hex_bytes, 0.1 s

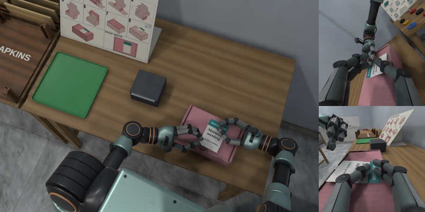R 238 1179 370, -88 21 43, 44 -2 90, 4, tips 0 -11 145, 12 10 147, -12 10 146. L 137 1130 307, 98 17 -5, -17 79 -59, 12, tips 0 15 144, 12 -15 145, -12 -13 146. Base. Camera 1279, 0 93 36, 100 0 0

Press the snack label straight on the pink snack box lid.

800800800800800800ED380080080080080080080080080076977782A6FD81E621FFF8007867C880085F7DB8008557CE800800800
